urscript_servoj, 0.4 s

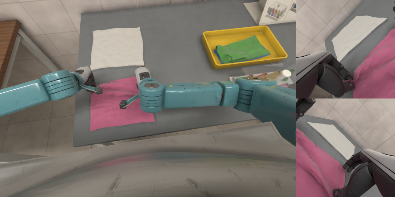R joints 46 21 -84 113 -7 -92 85, 420 -28 23, 20 0 -98, 98 -1 20, 59, tips 15 10 124, 21 83 125, 4 83 126. L joints 55 48 -82 120 18 -74 79, 440 175 22, 0 0 -100, -100 1 0, 0, tips 15 -29 124, 20 -44 123, 5 -41 122. Torso joints 332. Base. Head -9 66. Camera 119 -9 544, 40 -6 -91, -15 -99 0
servoj([0.7976, 0.3624, -1.4700, 1.9759, -0.1237, -1.6044, 1.4813]) # right
rq_move(99) # right
set_thumb([0.015, 0.010, 0.124]) # right
set_index([0.021, 0.083, 0.125]) # right
set_middle([0.004, 0.083, 0.126]) # right
servoj([0.9556, 0.8333, -1.4373, 2.0886, 0.3128, -1.2922, 1.3812]) # left
rq_move(255) # left
set_thumb([0.015, -0.029, 0.124]) # left
set_index([0.020, -0.044, 0.123]) # left
set_middle([0.005, -0.041, 0.122]) # left
set_torso([0.332])
set_base([0.000, 0.000, 0.0000])
set_head([-0.1497, 1.1493])

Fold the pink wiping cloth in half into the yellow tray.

servoj([0.7811, 0.3511, -1.4840, 1.9832, -0.1443, -1.6232, 1.4888]) # right
rq_move(79) # right
set_thumb([0.016, 0.002, 0.124]) # right
set_index([0.022, 0.083, 0.126]) # right
set_middle([0.004, 0.084, 0.126]) # right
servoj([0.9491, 0.8504, -1.4374, 2.1052, 0.3077, -1.2901, 1.3841]) # left
set_thumb([0.018, -0.055, 0.114]) # left
set_index([0.019, -0.029, 0.115]) # left
set_middle([0.005, -0.037, 0.120]) # left
set_base([0.000, 0.000, 0.0001])
set_head([-0.1507, 1.1489])
